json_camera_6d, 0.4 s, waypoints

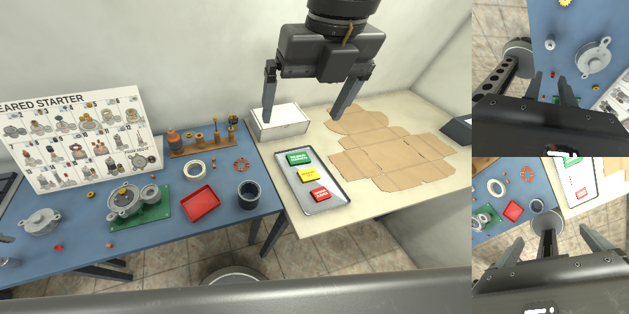R 112 -74 299, 0 63 78, 100 -5 4, 110. L -561 220 420, 26 58 77, -9 -78 62, 32. Base. Camera 563, 0 -63 -78
{"right": {"position": [0.112, -0.074, 0.299], "rotation": [-0.061, -0.779, 0.624, 0.998, -0.047, 0.039], "gripper": 0.110}, "left": {"position": [-0.561, 0.220, 0.420], "rotation": [-0.961, 0.233, 0.147, -0.094, -0.779, 0.620], "gripper": 0.032}, "base": [0.000, 0.000, 0.000]}

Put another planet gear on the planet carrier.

{"right": {"position": [0.112, -0.074, 0.299], "rotation": [-0.062, -0.779, 0.624, 0.998, -0.048, 0.039], "gripper": 0.110}, "left": {"position": [-0.649, 0.254, 0.440], "rotation": [-0.999, -0.002, 0.047, 0.031, -0.782, 0.623], "gripper": 0.032}, "base": [0.000, 0.000, -0.001]}
